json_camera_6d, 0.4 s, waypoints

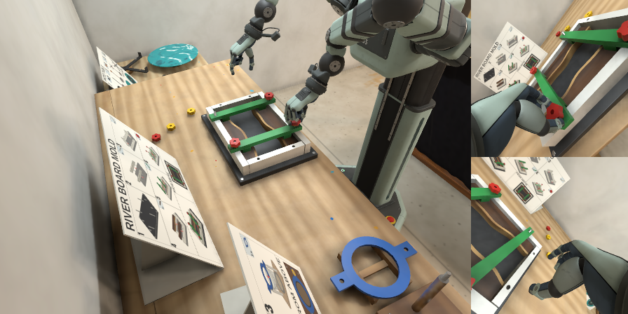R 22 -309 1051, 6 73 68, -93 29 -23, 38, tips 13 5 104, 13 74 105, 5 37 62, -8 33 55. L 190 -116 951, 7 72 69, 92 -31 23, 15, tips 12 -20 105, 13 -58 105, 6 -38 52, -8 -36 47. Base. Camera 681, -7 -72 -69
{"right": {"position": [0.022, -0.309, 1.051], "rotation": [0.364, 0.618, -0.697, -0.929, 0.293, -0.225], "gripper": 0.038, "thumb": [0.013, 0.005, 0.104], "index": [0.013, 0.074, 0.105], "middle": [0.005, 0.037, 0.062], "ring": [-0.008, 0.033, 0.055]}, "left": {"position": [0.190, -0.116, 0.951], "rotation": [-0.384, -0.621, 0.684, 0.921, -0.310, 0.235], "gripper": 0.015, "thumb": [0.012, -0.020, 0.105], "index": [0.013, -0.058, 0.105], "middle": [0.006, -0.038, 0.052], "ring": [-0.008, -0.036, 0.047]}, "base": [0.000, 0.000, 0.000]}

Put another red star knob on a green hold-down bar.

{"right": {"position": [0.022, -0.309, 1.051], "rotation": [0.351, 0.622, -0.700, -0.934, 0.285, -0.215], "gripper": 0.038, "thumb": [0.013, 0.005, 0.104], "index": [0.012, 0.073, 0.105], "middle": [0.005, 0.037, 0.062], "ring": [-0.008, 0.033, 0.055]}, "left": {"position": [0.190, -0.115, 0.951], "rotation": [-0.373, -0.626, 0.685, 0.925, -0.302, 0.228], "gripper": 0.025, "thumb": [0.012, -0.012, 0.105], "index": [0.012, -0.065, 0.105], "middle": [0.006, -0.037, 0.056], "ring": [-0.008, -0.035, 0.051]}, "base": [0.000, 0.000, -0.001]}
